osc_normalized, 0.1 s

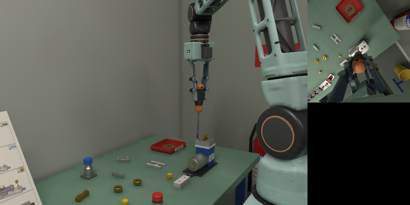R 383 -270 270, 0 0 -100, -42 -91 0, 30. Base. Camera -69 605 402, 59 -79 -16, -80 -60 -2

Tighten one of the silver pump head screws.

[0.002, -0.011, 0.001, 0.000, 0.002, 0.345, 0.69, 0.000, 0.000, 0.000]
